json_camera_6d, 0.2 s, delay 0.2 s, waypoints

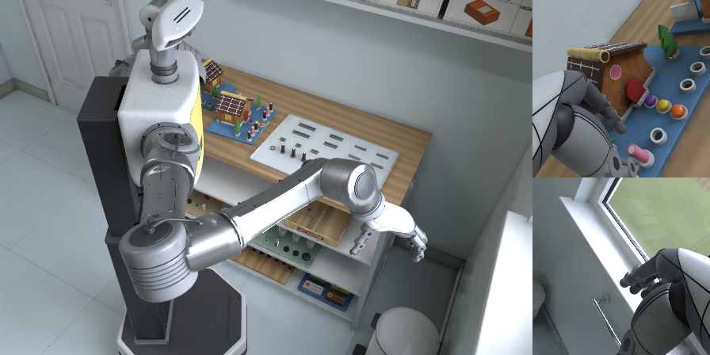R 244 145 976, -4 72 69, 100 1 5, 104, tips 9 -10 133, 25 112 135, 7 113 135, -11 113 131. L -425 -444 2172, -1 71 70, -85 36 -38, 19, tips 15 -26 135, 17 -75 136, 7 -47 80, -11 -43 71. Base. Camera 1265, 4 -72 -69
{"right": {"position": [0.244, 0.145, 0.976], "rotation": [-0.030, -0.691, 0.722, 0.999, 0.007, 0.049], "gripper": 0.104, "thumb": [0.009, -0.010, 0.133], "index": [0.025, 0.112, 0.135], "middle": [0.007, 0.113, 0.135], "ring": [-0.011, 0.113, 0.131]}, "left": {"position": [-0.425, -0.444, 2.172], "rotation": [0.524, 0.600, -0.604, -0.852, 0.361, -0.380], "gripper": 0.019, "thumb": [0.015, -0.026, 0.135], "index": [0.017, -0.075, 0.136], "middle": [0.007, -0.047, 0.080], "ring": [-0.011, -0.043, 0.071]}, "base": [0.000, 0.000, 0.000]}

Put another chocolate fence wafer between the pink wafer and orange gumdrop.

{"right": {"position": [0.244, 0.145, 0.975], "rotation": [-0.030, -0.692, 0.722, 0.999, 0.007, 0.049], "gripper": 0.104, "thumb": [0.009, -0.010, 0.133], "index": [0.025, 0.112, 0.135], "middle": [0.007, 0.113, 0.135], "ring": [-0.011, 0.113, 0.131]}, "left": {"position": [-0.386, -0.468, 2.108], "rotation": [0.524, 0.601, -0.603, -0.851, 0.361, -0.380], "gripper": 0.019, "thumb": [0.015, -0.027, 0.135], "index": [0.016, -0.073, 0.136], "middle": [0.007, -0.047, 0.080], "ring": [-0.011, -0.043, 0.070]}, "base": [0.000, 0.000, 0.000]}
